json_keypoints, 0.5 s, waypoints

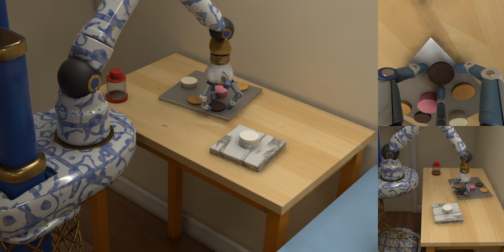R 522 -84 23, -1 0 -100, -43 90 1, 60, tips 0 -38 140, 32 19 140, -32 19 140. Base. Camera -833 -1160 983, 64 57 -52, 67 -74 2
{"arm": {"points": [523.1, -83.9, 143.4, 539.0, -119.7, 23.1, 504.3, -47.8, 23.6], "thumb": [0.0, -38.4, 140.2], "index": [32.5, 19.2, 140.0], "middle": [-32.5, 18.9, 140.0]}, "base": [0.0, 0.0, 0.000]}

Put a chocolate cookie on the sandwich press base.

{"arm": {"points": [522.2, -83.6, 135.2, 536.0, -114.5, 15.0, 506.1, -52.4, 15.4], "thumb": [0.0, -33.6, 138.1], "index": [26.6, 14.9, 137.8], "middle": [-26.8, 15.8, 137.7]}, "base": [0.3, 0.0, -0.001]}
